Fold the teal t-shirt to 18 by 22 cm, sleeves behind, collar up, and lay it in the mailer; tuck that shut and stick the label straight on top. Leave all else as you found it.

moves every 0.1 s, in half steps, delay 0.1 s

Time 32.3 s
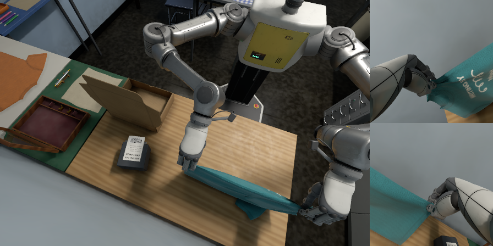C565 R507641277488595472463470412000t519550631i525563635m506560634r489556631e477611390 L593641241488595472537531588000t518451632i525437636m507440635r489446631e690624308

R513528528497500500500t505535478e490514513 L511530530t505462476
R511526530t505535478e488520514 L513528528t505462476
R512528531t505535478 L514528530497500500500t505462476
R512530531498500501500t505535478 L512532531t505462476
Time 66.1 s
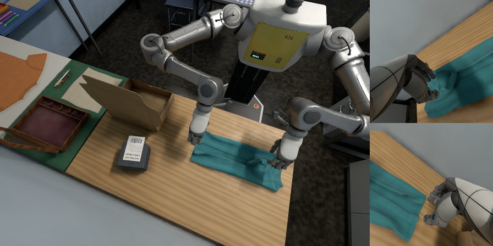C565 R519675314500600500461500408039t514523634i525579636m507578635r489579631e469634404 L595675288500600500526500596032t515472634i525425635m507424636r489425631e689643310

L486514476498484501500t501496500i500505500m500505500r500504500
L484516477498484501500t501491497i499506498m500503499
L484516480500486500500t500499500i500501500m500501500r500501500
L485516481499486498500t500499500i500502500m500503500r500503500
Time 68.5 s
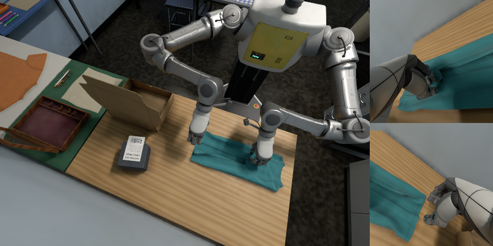C565 R519675314500600500461500408039t514523634i525579636m507578635r489579631e469634404 L583694295500600500501500600013t516464634i525434636m506435635r489433631e671653309

L498486532502508499500t500501500i500499500m500499500r500499500e498456488
L496478527500510500500e498450488
L492472522500510500500t500502500i500498500m500498500r500498500e494448489
L488470514502514499500e497460493
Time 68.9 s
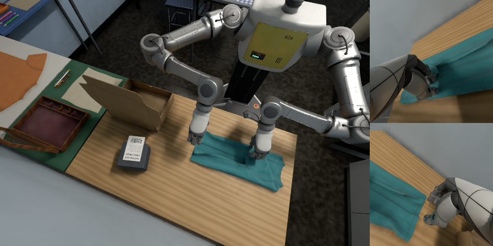C565 R519675314500600500461500408039t514523634i525579636m507578635r489579631e469634404 L582691302500600499507501600016t516465634i525433636m506433635r489433631e670640306

L486472508503516500500
L485472507501518502500t500502500i500498500m500498500r500498500
L482472507500518500500
L481472505500518500500t500503500i500497500m500498500r500497500
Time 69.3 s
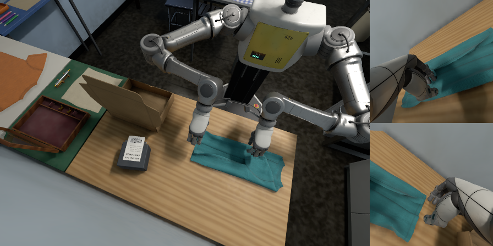C565 R519675314500600500461500408039t514523634i525579636m507578635r489579631e469634404 L579686304500600500517500599019t516467634i525432636m506431635r489431631e670637306

L478470502500516500500t500501500i500499500r500499500
L479470499500516500500t500503500i500497500m500497500r500498500
L479472499500516503500t500501500i500499500m500498500
L483476498500514503500t500502500i500498500m500498500r500498500
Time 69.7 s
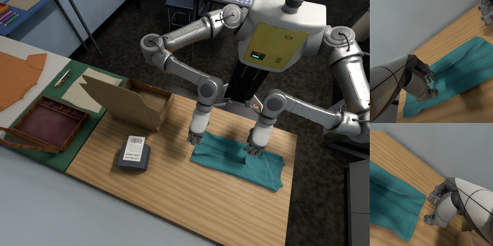C565 R519675314500600500461500408039t514523634i525579636m507578635r489579631e469634404 L574680304501600500530500596024t515470634i525429636m507429635r489428631e668633305

L486480498500510500500
L490484498500506500500t500502500i500498500m500499500r500498500
L493490498500504500500r500499500
hold
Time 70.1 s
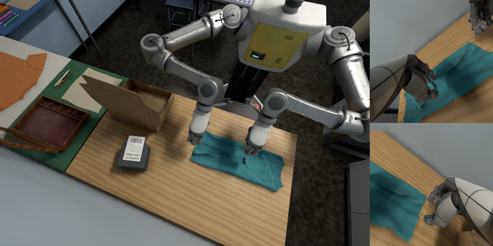C565 R519675314500600500461500408039t514523634i525579636m507578635r489579631e469634404 L570676304501600500537500593028t515471634i525427636m507427635r489426631e667630305

L501498502
hold
hold
R501498502500498500500 L503498500500502500500
R503498503500496500500 L502498499
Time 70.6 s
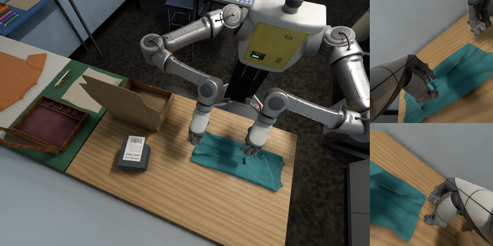C565 R519675314500600500461500408039t514523634i525579636m507578635r489579631e469634404 L570675303501600500538500592029t515472634i525426636m507427635r489426631e666630305

R503498503500494500500 L500498497500504503500
R504498505500492500500 L500498497500506503500
R504498505500490500500 L500498497500508500500
R504498505500490500500 L499498496500508500500
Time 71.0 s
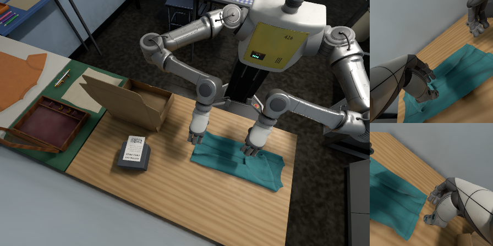C565 R519675314500600500466500406039t514523634i525579636m507578635r489579631e468634405 L569675303500600500541500591029t515472634i525426636m507427635r489426631e667630305

R505498506500488500500 L498498494500510500500e510494500
R507498505500484500500 L497498493500512500500m500499500
R505498506500482500500 L497498493498514501500
R506498508500482500500i500499500r500499500 L495498494498514501500
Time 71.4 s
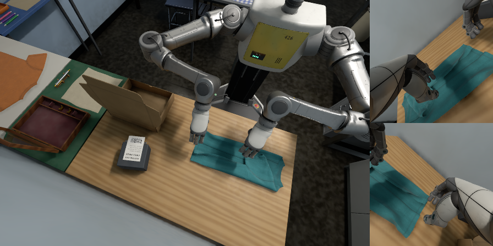C565 R520675315500600500476500403039t514523634i525579636m507578635r489579631e467634407 L568675301501600500549500587030t515472634i525426636m507426635r489426631e669629305

R508500509500480500500 L494498492500516500500
R508500509500478500500 L490498490500518500500t500501500r500499500
R506500508500476500500 L490498490501518502500
R506500508500476500500t500501500m500499500 L488498492501518502500
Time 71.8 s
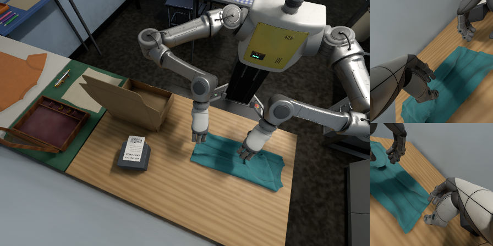C565 R521676317500600500492500400039t514523634i525578636m507578635r489578631e466633410 L566675299501600500559500580030t515473634i525426636m507426635r489425631e670629305

R508500509500476500500 L488498492498518501500
R508500509500476500500e496490511 L487498493498520501500i500499500
R506500508500476500500e496490511 L487498493500520500500
R508500507500474500500i500499500r500499500e498492507 L485498494501518502500
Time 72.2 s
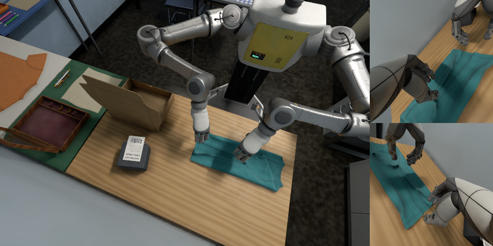C565 R522676318499600500513500401037t514524634i525578636m507577635r489578631e464630414 L562675297501600500572500570031t515473634i525425636m507426635r489425631e670628305

R508502507500474500500e498496507 L484500493500518503500
R508502507500476500500t500501500e498494504 L482500494498520501500m500499500
R508502507500476500500m500499500 L482498494500520500500
R508500507500476500500 L482496494500518500500
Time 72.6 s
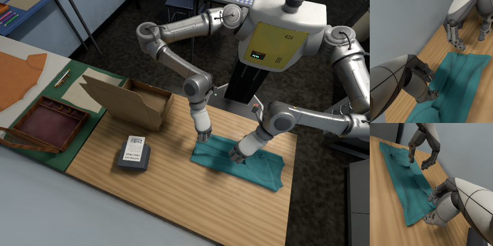C565 R523677319499600500529500404036t514525634i525577636m507577635r489577631e464629416 L559675295500600500580500560032t515473634i525425636m507425635r489425631e669628305

R508500507499476498500 L482496494500518503500
R508502507500476500500i500499500r500499500 L482498497500518503500t500501500r500499500
R508502507500476500500 L482498497500518500500
R507502505502474499500 L481498495500520500500
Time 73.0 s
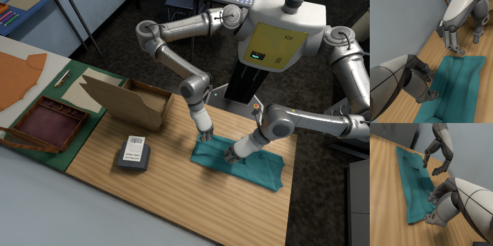C565 R524678320499600500546500411035t514525634i525576636m507576635r489577631e464628417 L554675294500600500588500548032t515473634i525425636m507425635r489424631e667628305

R507502505502474499500 L479498496498520501500
R508500504500476500500t500501500m500499500 L481498495498518501500i500499500
R508500504500476500500 L482498497501518502500
R508502504500478500500 L480498498501520502500e477490500
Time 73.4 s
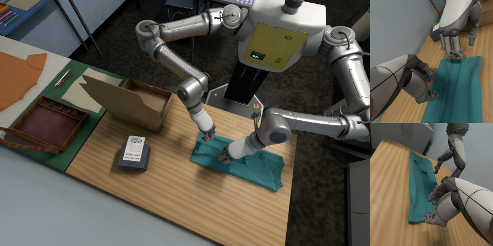C565 R525679321500600500562500422034t514525634i525576636m507576635r489576631e464627416 L549675292500600500594500535033t515474634i525425636m507425635r489424631e663627305

R508502504500480500500 L476498496498522501500
R508500504500484500500 L472498497498524501500
R510500502500484500500 L469500499501524502500
R510502502500484500500 L466502499501524502500
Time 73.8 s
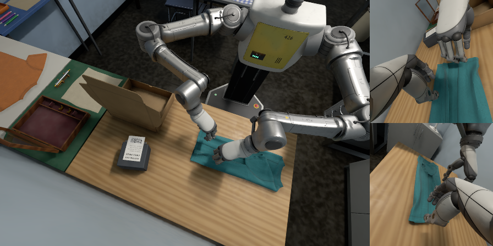C565 R527679322500600500573500431034t514526634i525576636m507575635r489576631e464627415 L543675292499600500598501518033t515474634i525424636m507425635r489424631e658625305

R510502502499486498500 L462504500498526501500
R510502502499486498500 L458504503498526501500
R510502502500484500500 L458506503498524501500
R510502502500484500500 L460508501500524503500
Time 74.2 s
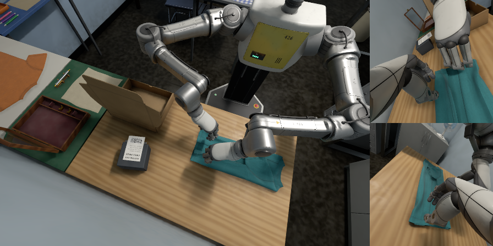C565 R528680322501600499580499440034t514526634i525576636m507575635r489576631e465628413 L534677292499600500600501499033t515474634i525424636m507425635r489424631e648626307

R511504501500484500500 L460510501500524503500
R508504501500484500500 L461510503498524501500
R507504502500486500500 L464510506498524501500
R507506502500486500500 L469512507500522500500
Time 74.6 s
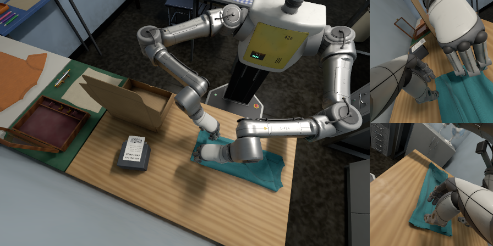C565 R530682322501600499587499452034t514526634i525576636m507575635r489576631e466629410 L524680292498600500598502479033t515474634i525424636m507425635r489424631e632629311

R507506502500486500500e506506485 L477512506500520500500
R506506501500488500500 L483512504498520501500
R504506502500490500500 L488512504498516501500
R503508503500492500500 L494512505500512500500
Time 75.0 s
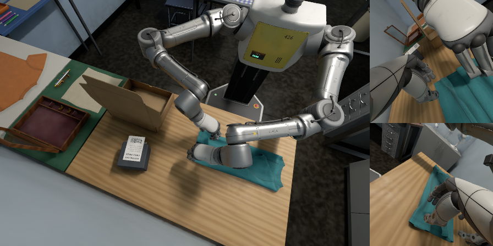C565 R531683322501600499591498459034t514526634i525576636m507575635r489576631e467630408 L519682292498600501594502466033t515474634i525424636m507425635r489424631e625631315

R501512502 L495514504501508502500
R500516503 L497518505
R500518503500500500500 L500520503
R500518503 L500516503
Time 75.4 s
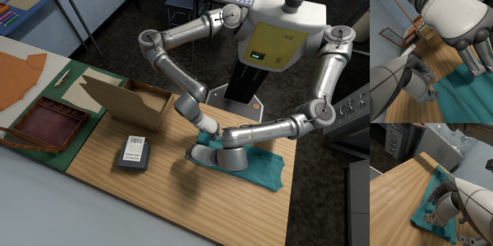C565 R530687322502600500592498462034t514526634i525576636m507575635r489576631e467632408 L518687293497600502592503461033t515474634i525424636m507425635r489424631e620633317

R500514503 L503512503
R500510503 L503508503
hold
hold
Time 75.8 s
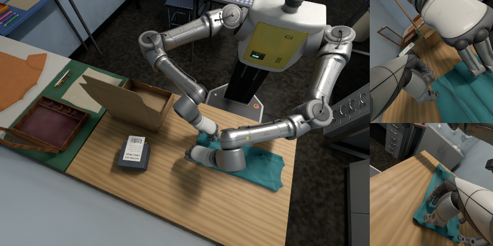C565 R530690323502600500592498462034t514526634i525576636m507575635r489576631e467634408 L517689293497600501592503461033t515474634i525424636m507425635r489424631e620635318

hold
hold
hold
R503498500
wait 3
R504500502 L504502502
R504506502 L504510502
R503512500 L504518502497500500500i500501500
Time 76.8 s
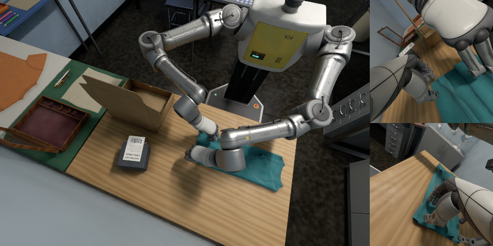C565 R530690323502600499592498462034t514526634i525576636m507575635r489576631e467634408 L517690293497600501592503461033t515474634i525424636m507425635r489424631e619636318

R503512500 L504524502
R503510500 L504524505
R501506502 L504520505
R501502502499500498500 L504514502
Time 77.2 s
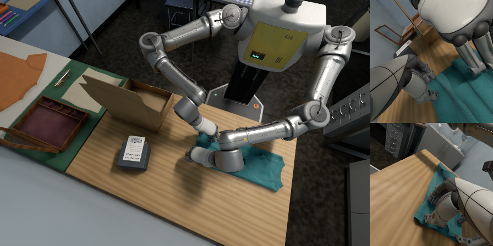C565 R530693322502600500592498462034t514526634i525576636m507575635r489576631e467635408 L518695293498600500592502461033t515474634i525425636m507425635r489424631e620638319

R503500503 L504510502
R503502500
R502502499
R502502499 L504508502i500499499
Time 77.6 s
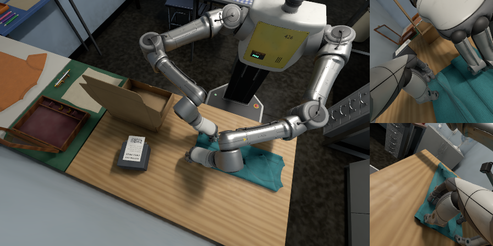C565 R530693323502600499592497462034t514526634i525576636m507575635r489576631e467636408 L518696293497600500592502461033t514474634i525425636m507425635r489424631e619639319

R501502502 L504506502
R501502502
R503500500
R503500500 Li500500501
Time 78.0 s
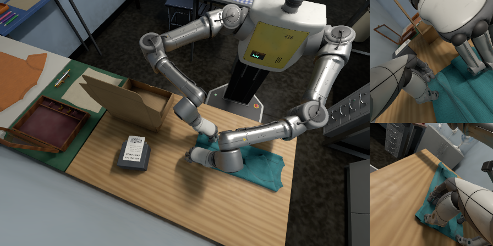C565 R530694323503600499592497462034t514526634i525576636m507575635r489576631e467637408 L518696293498600500592502461033t515474634i525425635m507425635r489424631e619639319

R503502500 L504504502
R503504500
R503504500
R503504500t500502500i500499500r500497500 L504506502t500499500r500503500
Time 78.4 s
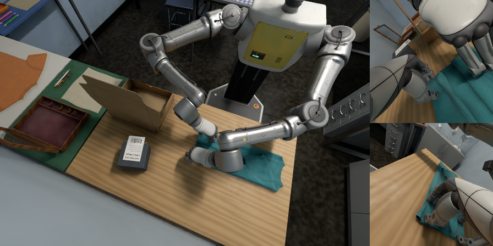C565 R530695323503600499592497462034t514526634i525576636m507575635r489576631e467637408 L518696293498600500592502461033t515474634i525425635m507425635r489424631e619639319

R504504499t501512497i499493498m500497499r500494500 L506506501t501489498i499506499m500503499r500506500
R504504499t503527492i499485496m500492498r500494500 L508506501t502474493i499514497m500507498
R504502499t504539484i498478493m500488496 L508506501t504461484i498523493m500512496r500504500
R506500498t504534483i498479493m499488496r500497500 L508506501t504464481i498523491m499513496r500503500
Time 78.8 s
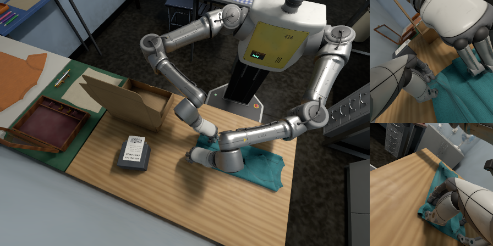C565 R531696322503600499592497462016t517538631i524568634m507572634r489571631e467638408 L518696293497600500592502461017t516463632i524430634m507428634r489429631e620639319

R507500499t502523488m499491497r500496500 L508504501t502478489i498516494r500504500
R506502501t502523488i498481493m500490497r500495500 Lt501479490i498517494r500504500
R506502501t501520490i498483494m500491498r500496500 L507504499t501481491i498516494m500508498r500504500
R507502499t501520490m500491497r500496500 L509506498t501480490i498518493m500509498r500504500
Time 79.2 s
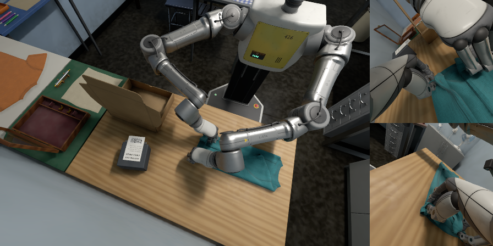C565 R531696322503600499592497462000t519549629i525564634m506566634r489566631e468638407 L519696293497600500592503461000t519450629i524435634m506434633r489434631e621640318

R507504499t501516493i498485495m500491498r500496500 L510506500t501483492i498517494r500504500
Rt501516493 L512508498t501480490i498519493m500509497
R506504498t501516493r500498500 L510508497t501480490r500502500
R507504499t502524488i497481492m499489496r500498500 L509508498t503473484i498524490m500512495
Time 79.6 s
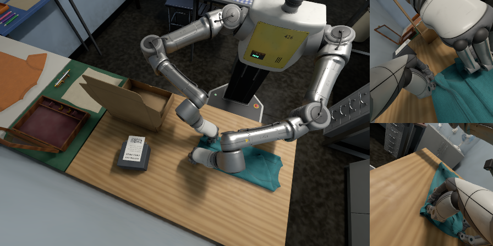C565 R532696322503600499592497462000t519548630i525563634m506564635r489562632e468638407 L519696293497600500592503461000t519451629i524435634m506435634r489438632e622640318

R507504499t502524488 L509508498t503472484i497525490r500501500
Rt503530483i497477490m500488494r500498500 L510508500t503471483m500513495r500501500
R504504499t504532481i498476489m500487494 Lt504469482i489519492m499514494r500502500
R506506501t504533481i497475489 L507506499t504469481m499515494r500503500
